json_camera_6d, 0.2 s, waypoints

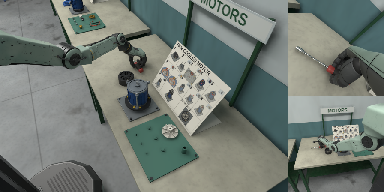R -45 -210 1340, 0 69 72, 91 -30 28, 28, tips 20 32 149, 31 77 150, 8 80 150, -13 48 80. Base. Camera 835, 0 -69 -72
{"arm": {"position": [-0.045, -0.210, 1.340], "rotation": [-0.413, -0.657, 0.631, 0.911, -0.300, 0.284], "gripper": 0.028, "thumb": [0.020, 0.032, 0.149], "index": [0.031, 0.077, 0.150], "middle": [0.008, 0.080, 0.150], "ring": [-0.013, 0.048, 0.080]}, "base": [0.000, 0.000, 0.000]}

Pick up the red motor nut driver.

{"arm": {"position": [-0.045, -0.210, 1.340], "rotation": [-0.413, -0.657, 0.631, 0.911, -0.300, 0.284], "gripper": 0.022, "thumb": [0.020, 0.037, 0.149], "index": [0.031, 0.071, 0.150], "middle": [0.008, 0.083, 0.150], "ring": [-0.013, 0.048, 0.080]}, "base": [0.000, 0.000, 0.000]}
